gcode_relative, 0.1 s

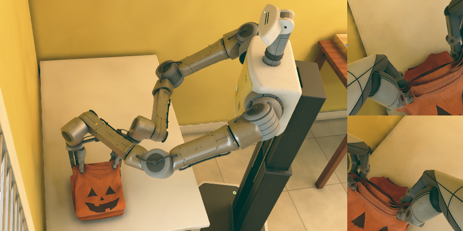R 599 174 916, 21 60 -77, 40 -77 -50, 0, tips 16 37 135, 26 52 135, 8 55 137, -11 52 132. L 726 214 915, -17 47 -87, -29 82 50, 0, tips 17 -39 135, 25 -54 136, 7 -56 136, -11 -52 131. Base. Camera 473 1230 2365, -6 -69 -72, -99 -5 12

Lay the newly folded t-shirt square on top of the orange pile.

T1 G91 G1 X2.4 Y-3.8 Z-6.5 A0.2 B0.2 C-0.9 S0.0
T2 G91 G1 X2.0 Y-3.4 Z-6.4 A0.5 B0.1 C-0.2 S0.0
